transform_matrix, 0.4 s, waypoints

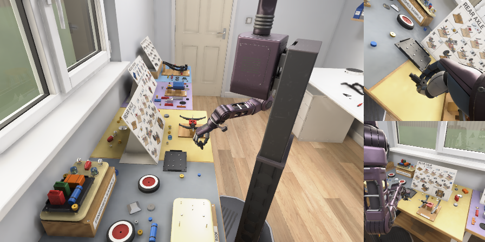R 233 29 61, 0 0 -100, 80 60 0, 15, tips 12 27 104, 19 54 105, 5 55 104, -9 35 47, -18 35 43. Base. Camera -147 877 734, 44 -74 -50, -85 -53 3
matrix: -0.604 0.797 -0.002 0.233 0.797 0.604 -0.004 0.029 -0.002 -0.004 -1.000 0.061; gripper: 0.015; thumb: 0.012 0.027 0.104; index: 0.019 0.054 0.105; middle: 0.005 0.055 0.104; ring: -0.009 0.035 0.047; little: -0.018 0.035 0.043
base: 0.000 0.000 0.000

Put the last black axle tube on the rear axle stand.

matrix: -0.560 0.828 0.006 0.325 0.828 0.560 0.003 -0.081 0.000 0.006 -1.000 0.119; gripper: 0.001; thumb: 0.014 0.041 0.099; index: 0.018 0.046 0.102; middle: 0.005 0.049 0.102; little: -0.018 0.035 0.042
